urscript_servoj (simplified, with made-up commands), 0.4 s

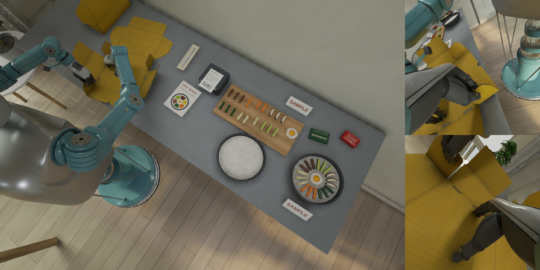R joints 55 0 -50 53 61 -62 -55, 541 46 16, 10 -1 -100, 10 100 0, 96, tips 15 -12 123, 21 106 124, 3 108 125. L joints 46 35 -50 103 75 -86 -35, 392 128 71, -15 17 -97, 0 99 17, 0, tips 17 -40 124, 24 -51 125, 5 -53 125. Torso joints 322. Base. Camera 63 -655 1066, 24 12 -96, 31 -95 -5
right: servoj([0.9620, -0.0053, -0.8732, 0.9334, 1.0583, -1.0752, -0.9554])
right: rq_move(0)
right: set_thumb([0.015, -0.012, 0.123])
right: set_index([0.021, 0.106, 0.124])
right: set_middle([0.003, 0.108, 0.125])
left: servoj([0.8050, 0.6030, -0.8694, 1.8017, 1.3073, -1.5020, -0.6176])
left: rq_move(255)
left: set_thumb([0.017, -0.040, 0.124])
left: set_index([0.024, -0.051, 0.125])
left: set_middle([0.005, -0.053, 0.125])
set_torso([0.322])
set_base([0.000, 0.000, 0.0000])

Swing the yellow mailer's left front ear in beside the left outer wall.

right: servoj([0.9736, -0.0218, -0.8851, 0.8921, 1.0477, -1.0833, -0.9541])
right: set_index([0.021, 0.105, 0.124])
right: set_middle([0.005, 0.105, 0.126])
left: servoj([0.8612, 0.5539, -0.8699, 1.6698, 1.3164, -1.5118, -0.6891])
left: set_thumb([0.019, -0.066, 0.112])
left: set_index([0.019, -0.035, 0.116])
left: set_middle([0.005, -0.043, 0.120])
set_base([0.000, 0.000, -0.0001])
